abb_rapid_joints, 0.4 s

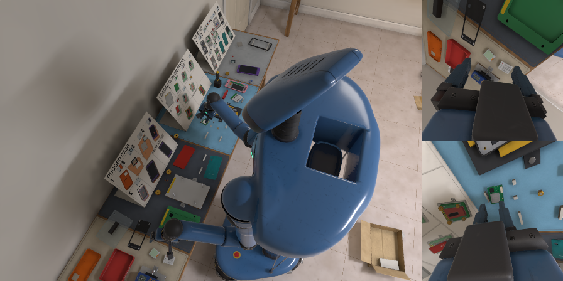R joints 30 11 89 9 -85 73, 513 -424 54, 29 0 -96, -93 22 -29, 29. L joints 20 -12 129 0 -96 -90, 402 332 143, 34 13 -93, -87 -32 -36, 94. Torso joints 736. Base. Camera 28 519 1518, 23 -47 -85, -93 -37 -4
T_ROB_R: MoveAbsJ [29.7,10.7,88.9,8.7,-84.9,73.1], vmax, fine, tool0;
T_ROB_R: g_MoveTo 28.8;
T_ROB_L: MoveAbsJ [19.8,-11.9,129.3,-0.2,-96.1,-89.8], vmax, fine, tool0;
T_ROB_L: g_MoveTo 94.0;
Set_torso [736.1];
Set_base [0.0,0.0,0.0];

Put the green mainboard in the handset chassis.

T_ROB_R: MoveAbsJ [29.8,11.0,85.5,8.9,-81.8,72.2], vmax, fine, tool0;
Set_base [0.2,0.1,0.0];
